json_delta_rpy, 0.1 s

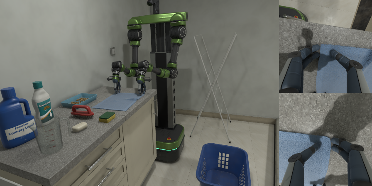R 542 -209 887, 4 2 -100, -97 -25 -4, 28, tips 0 -22 145, 12 23 146, -12 23 146. L 535 24 888, 4 0 -100, 100 5 4, 27, tips 0 21 145, 12 -23 147, -12 -23 147. Camera 1941 679 1372, -86 -41 -30, -41 91 -7

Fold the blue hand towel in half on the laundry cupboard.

{"right": {"position": {"x": 1.0, "y": 0.2, "z": 0.0}, "rotation": {"roll": -0.1, "pitch": 0.6, "yaw": 0.0}, "grip": 0.17, "thumb": {"thumb_x": 0.0, "thumb_y": 1.4, "thumb_z": -0.1}, "index": {"index_x": 0.0, "index_y": -1.8, "index_z": 0.0}, "middle": {"middle_x": 0.0, "middle_y": -1.0, "middle_z": 0.0}}, "left": {"position": {"x": 1.0, "y": 0.0, "z": 0.0}, "rotation": {"roll": -0.4, "pitch": 0.2, "yaw": 0.0}, "grip": 0.15, "thumb": {"thumb_x": 0.0, "thumb_y": -1.1, "thumb_z": -0.1}, "index": {"index_x": 0.0, "index_y": 1.0, "index_z": 0.0}, "middle": {"middle_x": 0.0, "middle_y": 0.9, "middle_z": 0.0}}}
